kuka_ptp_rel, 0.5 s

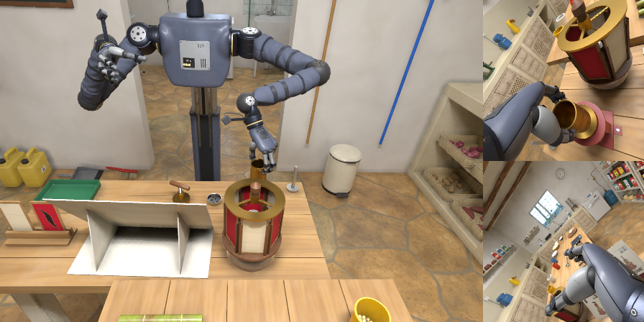R joints 34 38 -11 137 -139 64 -70, 514 -127 529, 41 91 -9, 91 -41 -2, 96, tips 15 -12 123, 21 106 124, 4 106 125, -13 107 122, -28 104 102. L joints 76 54 -94 114 41 -89 105, 526 272 192, 0 0 -100, -78 -63 1, 52, tips 15 -11 124, 24 -79 126, 6 -78 125, -10 -41 57, -21 -41 52. Torso joints 817. Camera 1346 200 787, -82 1 -57, -2 100 3

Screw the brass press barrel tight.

R: PTP_REL {A1 -0.15, A2 0.07, A3 0.12, A4 0.03, A5 0.07, A6 -0.10, A7 -0.04}
L: PTP_REL {A1 5.80, A2 12.24, A3 -7.24, A4 -2.23, A5 13.90, A6 40.90, A7 -56.20}
L: GRIP(36.7)
L: SET_thumb({thumb_x -1.4, thumb_y 2.0, thumb_z -0.1})
L: SET_index({index_x 0.1, index_y -0.9, index_z -0.6})
L: SET_ring({ring_x 0.4, ring_y -1.9, ring_z -0.3})
L: SET_little({little_x -0.5, little_y -1.2, little_z -1.1})
